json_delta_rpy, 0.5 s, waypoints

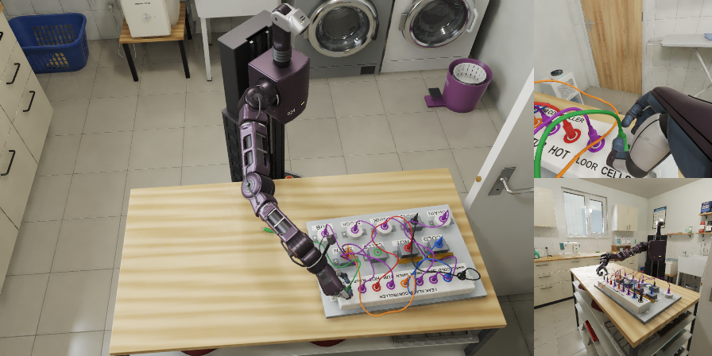R 698 -392 91, 43 56 -71, 80 -60 1, 8, tips 15 24 91, 15 54 92, 6 36 62, -8 34 54, -18 33 48. Base. Camera 984 -978 1427, -44 42 -79, 71 70 -3

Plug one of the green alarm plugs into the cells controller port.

{"arm": {"position": {"x": 1.6, "y": 0.5, "z": -1.3}, "grip": 0.00, "thumb": {"thumb_x": -0.1, "thumb_y": 4.8, "thumb_z": 0.0}, "index": {"index_x": 0.9, "index_y": -10.1, "index_z": 0.1}, "middle": {"middle_x": 0.0, "middle_y": 0.1, "middle_z": 0.3}, "ring": {"ring_x": 0.0, "ring_y": 0.1, "ring_z": 1.2}, "little": {"little_x": 0.5, "little_y": -0.5, "little_z": 0.9}}}
